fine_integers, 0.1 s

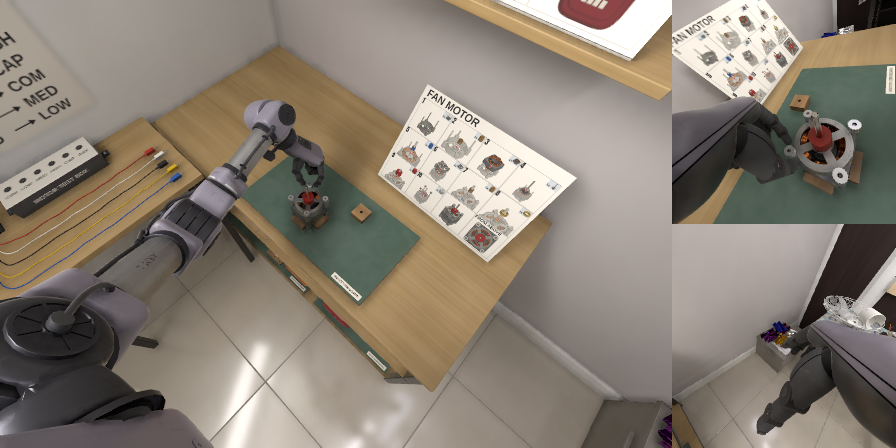R 403 -362 246, 31 13 -94, 38 -92 0, 96, tips 15 -12 123, 26 105 124, 5 106 125, -16 106 122, -40 102 103. L 524 444 102, -18 -10 -98, -73 68 7, 10, tips 14 -29 124, 22 -64 125, 5 -43 74, -11 -40 65, -27 -37 59. Base. Head 43 63. Camera 206 43 833, 33 31 -89, 68 -73 0
40260,-36208,24647,-29686,-5930,-5171,9600,1502,-1198,12309,2592,10542,12444,500,10619,12530,-1610,10618,12174,-3972,10202,10319,52362,44414,10192,11774,-26867,263,1002,1443,-2855,12433,2199,-6414,12531,500,-4299,7357,-1133,-4016,6538,-2702,-3742,5878,0,0,0,7542,11012

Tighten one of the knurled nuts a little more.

40259,-36207,24650,-29686,-5929,-5171,9600,1500,-1193,12310,2592,10539,12445,500,10616,12531,-1610,10615,12175,-3972,10200,10320,52259,44506,10193,14752,-25356,488,999,1378,-2874,12450,2162,-6428,12531,500,-4301,7323,-1146,-4037,6502,-2704,-3749,5959,-4,2,2,7540,11012
